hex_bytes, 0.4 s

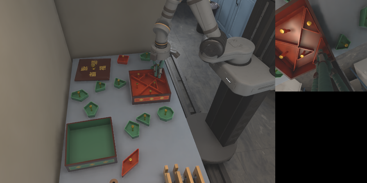R 119 800 895, 1 100 0, -38 0 93, 12. Base. Camera 856, 0 73 69, 100 0 0

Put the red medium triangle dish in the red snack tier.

801804836800800800EEB800800800
